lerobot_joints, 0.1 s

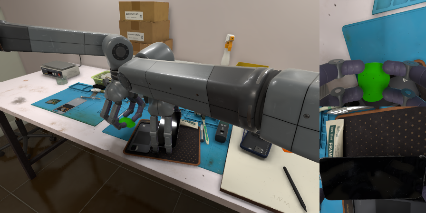R joints 88 -11 -99 79 73 -78 -122, 582 304 47, 27 7 -96, -79 -55 -27, 151, tips 22 -90 174, 22 91 174, -22 90 174, -22 -90 174. L joints 13 93 -21 108 -90 82 25, 486 429 47, 0 0 -100, 99 14 0, 24, tips 22 22 155, 22 -21 155, -22 -23 157, -22 24 156. Torso joints 512. Camera 219 -45 422, 59 63 -50, 73 -68 1
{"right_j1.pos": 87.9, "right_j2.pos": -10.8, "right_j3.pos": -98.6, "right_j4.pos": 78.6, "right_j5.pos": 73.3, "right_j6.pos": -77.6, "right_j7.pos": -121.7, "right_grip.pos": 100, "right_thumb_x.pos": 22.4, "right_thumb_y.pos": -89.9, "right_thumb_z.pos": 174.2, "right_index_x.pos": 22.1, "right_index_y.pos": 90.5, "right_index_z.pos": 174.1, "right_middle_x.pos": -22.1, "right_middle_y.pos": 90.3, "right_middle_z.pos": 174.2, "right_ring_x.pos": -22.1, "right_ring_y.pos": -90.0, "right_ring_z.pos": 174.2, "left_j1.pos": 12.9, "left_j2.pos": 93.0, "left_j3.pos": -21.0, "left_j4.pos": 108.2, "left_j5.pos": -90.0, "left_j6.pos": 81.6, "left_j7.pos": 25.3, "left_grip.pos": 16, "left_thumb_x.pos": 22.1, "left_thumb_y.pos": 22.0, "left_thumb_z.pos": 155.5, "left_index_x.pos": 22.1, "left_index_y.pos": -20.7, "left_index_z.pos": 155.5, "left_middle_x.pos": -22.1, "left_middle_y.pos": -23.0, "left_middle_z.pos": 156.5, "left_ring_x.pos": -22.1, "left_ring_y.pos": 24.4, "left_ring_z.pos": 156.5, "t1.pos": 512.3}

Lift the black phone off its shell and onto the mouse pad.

{"right_j1.pos": 87.9, "right_j2.pos": -10.0, "right_j3.pos": -98.5, "right_j4.pos": 78.8, "right_j5.pos": 73.2, "right_j6.pos": -78.1, "right_j7.pos": -120.5, "right_grip.pos": 97, "right_thumb_x.pos": 22.4, "right_thumb_y.pos": -87.1, "right_thumb_z.pos": 174.9, "right_index_x.pos": 22.1, "right_index_y.pos": 84.9, "right_index_z.pos": 176.2, "right_middle_x.pos": -22.1, "right_middle_y.pos": 82.8, "right_middle_z.pos": 177.1, "right_ring_x.pos": -22.1, "right_ring_y.pos": -82.6, "right_ring_z.pos": 176.9, "left_j1.pos": 12.9, "left_j2.pos": 93.0, "left_j3.pos": -21.0, "left_j4.pos": 108.3, "left_j5.pos": -90.0, "left_j6.pos": 81.6, "left_j7.pos": 25.3, "left_grip.pos": 6, "left_thumb_x.pos": 22.1, "left_thumb_y.pos": 21.1, "left_thumb_z.pos": 153.9, "left_index_x.pos": 22.1, "left_index_y.pos": -17.2, "left_index_z.pos": 154.0, "left_middle_x.pos": -22.1, "left_middle_y.pos": -16.5, "left_middle_z.pos": 153.5, "left_ring_x.pos": -22.1, "left_ring_y.pos": 17.1, "left_ring_z.pos": 154.0, "t1.pos": 512.3}
